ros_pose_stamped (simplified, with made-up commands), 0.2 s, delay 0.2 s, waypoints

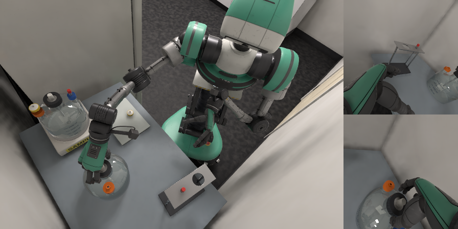R 675 -362 202, 0 -1 -100, 100 -1 0, 68, tips 15 6 124, 24 88 126, 6 88 125, -10 40 66, -21 39 59. L 410 -92 151, 53 -70 -48, -76 -64 9, 96, tips 15 12 123, 21 -106 124, 4 -106 125, -13 -107 122, -28 -104 102. Base. Camera 810 -165 893, -53 -3 -85, -27 95 13
right_pose: {position: {x: 0.6746, y: -0.3620, z: 0.2020}, orientation: {x: 0.711, y: 0.703, z: -0.002, w: 0.002}}
right_gripper: {position: 0.0678}
right_thumb: {thumb_x: 0.0150, thumb_y: 0.0055, thumb_z: 0.1242}
right_index: {index_x: 0.0236, index_y: 0.0883, index_z: 0.1256}
right_middle: {middle_x: 0.0062, middle_y: 0.0884, middle_z: 0.1252}
right_ring: {ring_x: -0.0100, ring_y: 0.0401, ring_z: 0.0658}
right_little: {little_x: -0.0215, little_y: 0.0388, little_z: 0.0593}
left_pose: {position: {x: 0.4099, y: -0.0919, z: 0.1509}, orientation: {x: 0.789, y: -0.344, z: 0.444, w: 0.249}}
left_gripper: {position: 0.0960}
left_thumb: {thumb_x: 0.0150, thumb_y: 0.0120, thumb_z: 0.1231}
left_index: {index_x: 0.0211, index_y: -0.1057, index_z: 0.1242}
left_middle: {middle_x: 0.0040, middle_y: -0.1062, middle_z: 0.1253}
left_ring: {ring_x: -0.0125, ring_y: -0.1069, ring_z: 0.1215}
left_little: {little_x: -0.0282, little_y: -0.1044, little_z: 0.1022}
base: {forward: 0.0000, left: 0.0000, turn_left: 0.000}

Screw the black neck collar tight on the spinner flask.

right_pose: {position: {x: 0.6745, y: -0.3625, z: 0.1954}, orientation: {x: 0.712, y: 0.702, z: -0.001, w: 0.001}}
right_gripper: {position: 0.0618}
right_thumb: {thumb_x: 0.0150, thumb_y: 0.0115, thumb_z: 0.1242}
right_index: {index_x: 0.0236, index_y: 0.0843, index_z: 0.1257}
right_middle: {middle_x: 0.0062, middle_y: 0.0824, middle_z: 0.1252}
right_ring: {ring_x: -0.0100, ring_y: 0.0402, ring_z: 0.0660}
right_little: {little_x: -0.0212, little_y: 0.0389, little_z: 0.0594}
left_pose: {position: {x: 0.4106, y: -0.0923, z: 0.1510}, orientation: {x: 0.788, y: -0.344, z: 0.445, w: 0.251}}
base: {forward: -0.0001, left: 0.0000, turn_left: -0.001}
